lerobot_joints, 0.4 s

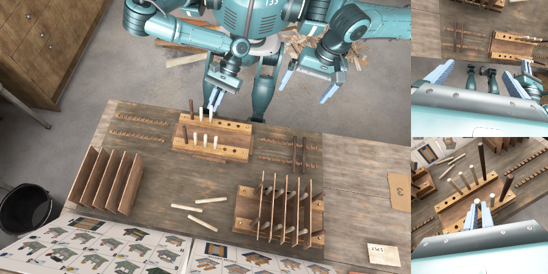R joints 109 15 -106 124 -118 97 -53, 425 -55 138, 68 -21 -70, -30 -95 0, 11. L joints 127 53 -96 110 -66 92 -123, 412 196 287, 17 -13 -98, -4 -99 13, 110. Torso joints 362. Base. Camera 893 35 874, -43 -11 -90, -24 97 0
{"right_j1.pos": 109.1, "right_j2.pos": 14.9, "right_j3.pos": -106.5, "right_j4.pos": 124.4, "right_j5.pos": -117.6, "right_j6.pos": 97.2, "right_j7.pos": -53.2, "right_grip.pos": 10, "left_j1.pos": 126.5, "left_j2.pos": 52.6, "left_j3.pos": -95.9, "left_j4.pos": 109.7, "left_j5.pos": -65.7, "left_j6.pos": 92.5, "left_j7.pos": -122.5, "left_grip.pos": 100, "t1.pos": 362.2, "forward.pos": 0.0, "left.pos": 0.0, "turn_left.pos": 0.0}

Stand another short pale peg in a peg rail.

{"right_j1.pos": 107.2, "right_j2.pos": 14.3, "right_j3.pos": -108.5, "right_j4.pos": 124.2, "right_j5.pos": -120.0, "right_j6.pos": 96.6, "right_j7.pos": -51.8, "right_grip.pos": 0, "left_j1.pos": 126.5, "left_j2.pos": 52.6, "left_j3.pos": -95.8, "left_j4.pos": 109.7, "left_j5.pos": -65.7, "left_j6.pos": 92.5, "left_j7.pos": -122.5, "left_grip.pos": 100, "t1.pos": 362.2, "forward.pos": 0.0, "left.pos": 0.0, "turn_left.pos": 0.0}
